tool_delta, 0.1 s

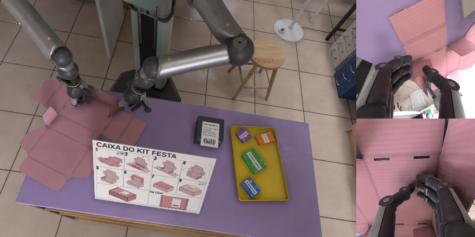R -338 1059 595, 0 100 -1, 40 1 92, 2, tips 0 -10 144, 23 10 146, 0 10 146, -23 9 146. L -121 980 538, -35 94 0, -74 -28 -61, 24, tips 0 24 145, 23 -16 147, 0 -17 147, -23 -16 147. Base. Camera 1899, 9 89 44, 99 -10 0

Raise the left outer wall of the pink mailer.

R500501508499500500498t500501500i500500501m500501500r500501501 L548495502499494540496t500500499i500505500m500505500r500505500
